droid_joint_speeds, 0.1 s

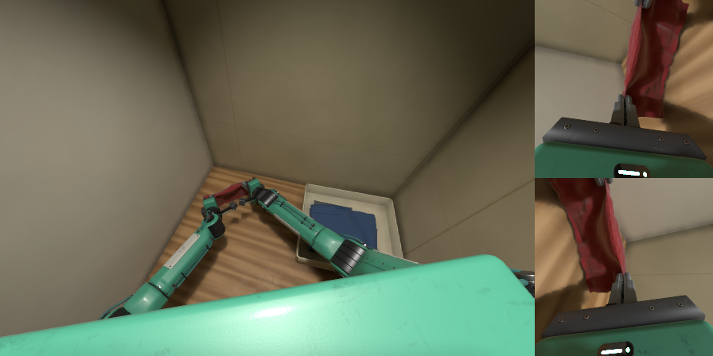R joints 25 5 -42 59 8 -10 -72, 715 12 122, 78 46 -42, 40 14 90, 2. L joints 13 15 -42 77 -46 -43 -4, 662 163 122, 90 12 -42, -40 -14 -90, 2. Torso joints 922. Base. Head -9 52. Camera 131 -10 906, 61 -9 -79, -15 -99 0

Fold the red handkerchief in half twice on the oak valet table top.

[-0.18, 0.04, 0.06, 0.11, -0.09, 0.05, -0.01, 0.97, -0.14, -0.01, -0.01, 0.03, -0.19, -0.01, 0.14, 0.96, 0.000, 0.000, 0.000, 0.00, 0.00, 0.00]
